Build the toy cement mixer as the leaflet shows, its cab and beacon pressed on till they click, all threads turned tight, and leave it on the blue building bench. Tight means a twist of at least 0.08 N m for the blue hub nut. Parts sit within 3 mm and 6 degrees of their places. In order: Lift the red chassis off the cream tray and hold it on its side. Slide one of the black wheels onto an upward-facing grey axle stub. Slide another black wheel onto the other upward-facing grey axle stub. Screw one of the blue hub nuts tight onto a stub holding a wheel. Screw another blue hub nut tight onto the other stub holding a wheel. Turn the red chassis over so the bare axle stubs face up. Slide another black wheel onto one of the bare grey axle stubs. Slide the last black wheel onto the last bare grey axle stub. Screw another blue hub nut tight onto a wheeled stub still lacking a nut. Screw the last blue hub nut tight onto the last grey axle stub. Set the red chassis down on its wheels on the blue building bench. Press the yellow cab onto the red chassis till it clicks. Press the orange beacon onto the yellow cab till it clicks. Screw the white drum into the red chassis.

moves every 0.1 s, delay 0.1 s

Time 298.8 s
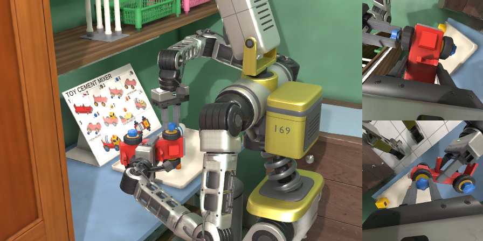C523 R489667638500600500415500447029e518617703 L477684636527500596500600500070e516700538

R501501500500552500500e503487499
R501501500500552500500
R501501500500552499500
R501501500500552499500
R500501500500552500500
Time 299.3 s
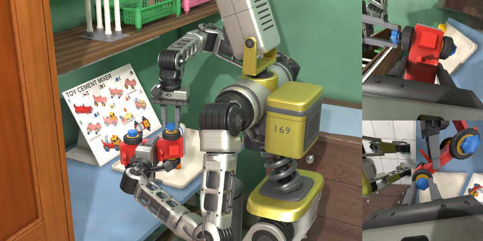C523 R489667638500600500406500534029e519611703 L477684635527500596500600500070e516700538

R500501500500552500500
R500501500500552500500
R500501500501551500500
R500501499501551500500
R500501500501552500500
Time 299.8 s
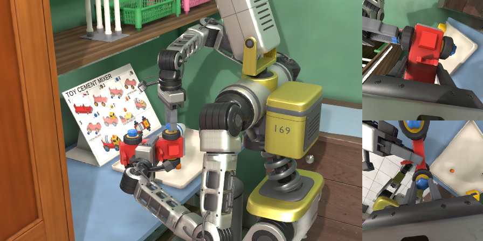C523 R489667638500600500473500596029e520606702 L477684636527500596499600500070e516700538

R500501500500552500500e504485495
R500501500501552500500
R500501500501552500500
R500501500501552500500
R500501500501551500500
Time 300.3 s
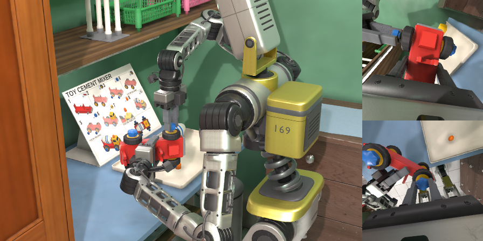C523 R489667637500600500563500577029e523599700 L477684636526500596500600500070e516700538

R500501500501550500500
R500501500501543500500
R500500500500534500500
R500498500500519500500
R500495500
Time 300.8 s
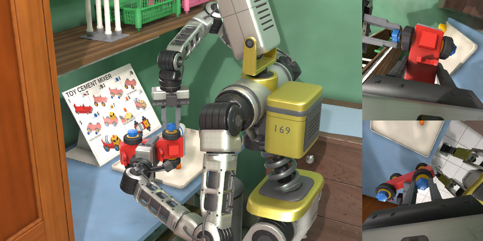C523 R489667637500600500600500506029e525593697 L477684636527500596500600500070e516700538

R500495500500501499500
hold
R500498500500500500500
hold
R500500500
hold
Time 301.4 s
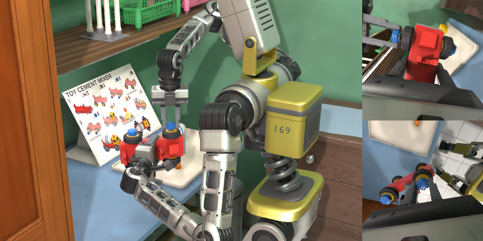C523 R489666637500600500600500500029e525592696 L477683636527499596500600501070e516700538

hold
hold
R500498500500500500511
hold
hold
R501500500
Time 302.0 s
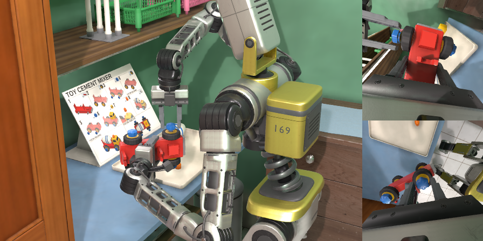C523 R488666637500600500600500500040e525592696 L477684636527500596500600500070e516700538

R501501500500499500500
R500500500500489500500
R500499500500476500500
R500499501500462500500
R501501501500452500500
